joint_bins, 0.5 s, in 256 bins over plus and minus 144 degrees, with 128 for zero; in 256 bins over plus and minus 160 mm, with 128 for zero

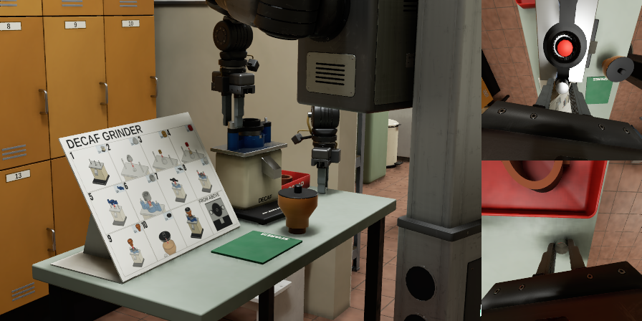R joints 81 33 -123 83 -51 -3 -71, 523 -316 15, 0 0 -100, 53 -85 0, 24. L joints 103 1 -111 90 -69 13 90, 512 20 238, 0 0 -100, -100 -1 0, 31. Torso joints 793. Base. Camera -814 1095 510, 75 -62 -21, -64 -77 0

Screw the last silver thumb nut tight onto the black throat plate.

128 128 128 128 128 128 128 33 128 128 128 128 128 128 163 41 128 128 128 128
